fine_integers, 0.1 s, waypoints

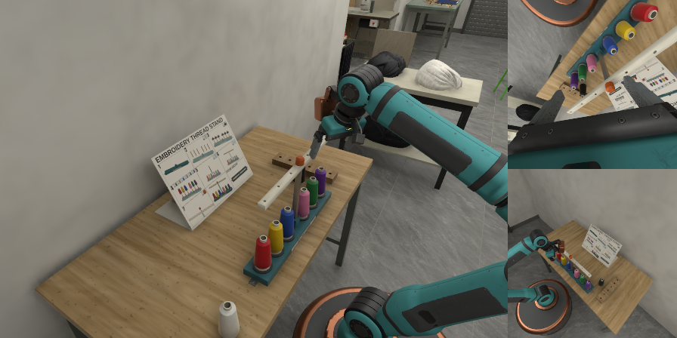R 294 -98 389, 23 -20 -95, 64 77 0, 110. Base. Camera 127 733 883, 37 -74 -57, -89 -45 1
29395,-9823,38855,9720,26722,-1599,10988,0,0,0

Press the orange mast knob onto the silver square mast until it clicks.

28901,-9722,38798,9706,26728,-1609,10988,-20,-41,0
